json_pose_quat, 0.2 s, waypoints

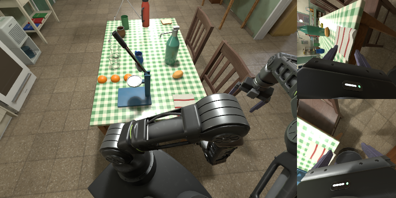R 610 -86 946, 0 0 -100, 0 -100 0, 110. L 446 61 802, 60 60 -53, -38 -37 -85, 66. Camera 27 44 1526, 43 36 -83, 64 -77 0
{"right": {"position": [0.610, -0.086, 0.946], "rotation": [0.000, 1.000, 0.000, -0.001], "gripper": 0.110}, "left": {"position": [0.446, 0.061, 0.802], "rotation": [0.448, -0.807, 0.338, -0.184], "gripper": 0.066}}

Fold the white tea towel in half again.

{"left": {"position": [0.445, 0.062, 0.787], "rotation": [0.478, -0.790, 0.329, -0.199]}}
